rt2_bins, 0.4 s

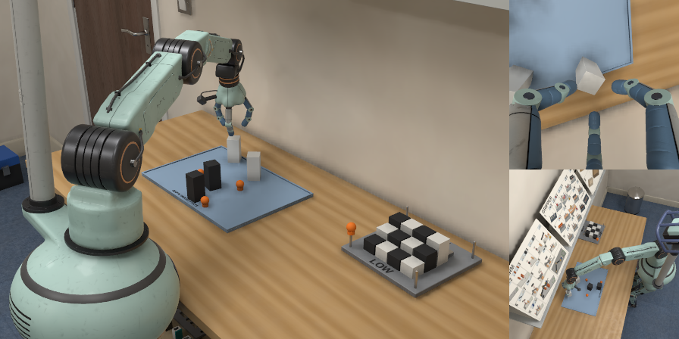R 605 443 127, 14 14 -98, 70 68 20, 54, tips 0 -35 146, 30 17 146, -30 18 146. Base. Camera -468 -1102 897, 54 72 -44, 79 -61 -3

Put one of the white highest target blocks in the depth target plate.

0 129 128 105 129 126 131 158 128 128 128 128 128 128 128 128 128 128 128 128
